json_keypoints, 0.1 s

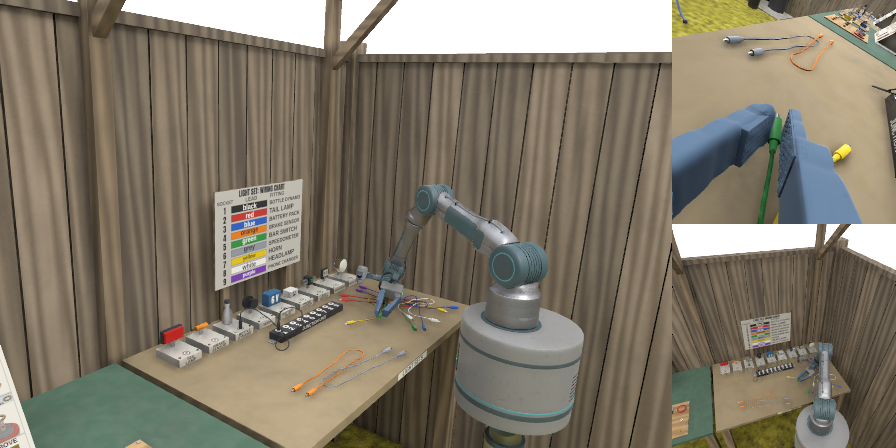R 494 -81 888, -20 90 -38, 96 27 12, 10. Base. Camera -196 1503 1619, 48 -85 -23, -87 -50 5
{"arm": {"points": [518.4, -189.5, 934.1, 479.4, -85.3, 886.6, 508.3, -77.2, 890.3]}, "base": [0.0, 0.0, 0.000]}

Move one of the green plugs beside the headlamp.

{"arm": {"points": [528.1, -200.6, 972.4, 479.2, -104.5, 918.2, 502.2, -94.3, 921.4]}, "base": [-0.1, 0.1, 0.000]}
